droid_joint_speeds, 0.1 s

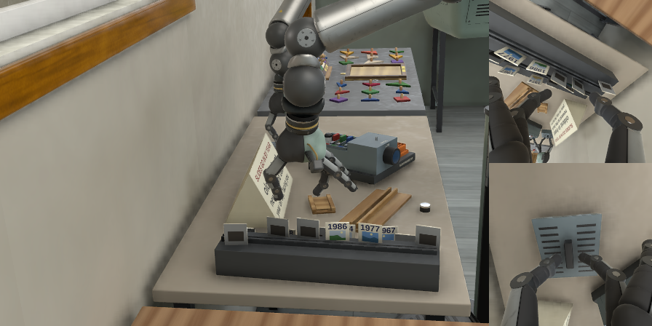R joints 85 41 -123 96 -54 -8 -37, 486 -262 57, 0 0 -100, -100 1 0, 26, tips 0 -23 145, 23 102 129, 0 21 147, -23 102 129. L joints 97 59 -121 65 -64 29 -75, 559 491 194, 3 -27 -96, 99 10 0, 59, tips 0 39 145, 23 -102 129, 0 -37 146, -23 -102 129. Torso joints 843. Base. Camera 733 1723 702, -6 -94 -34, -100 8 -6

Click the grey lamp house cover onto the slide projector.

[-0.04, -0.01, -0.01, -0.04, 0.04, -0.01, -0.03, 0.79, 0.000, 0.000, 0.000, 0.000, 0.000, 0.000, 0.000, 0.000, 0.000, 0.000, 0.000, 0.000, 0.00, 0.00, 0.00, 0.00, 0.00, 0.00, 0.00, 0.53, 0.000, 0.000, 0.000, 0.000, 0.000, 0.000, 0.000, 0.000, 0.000, 0.000, 0.000, 0.000, -0.001, 0.000, 0.000, 0.00]
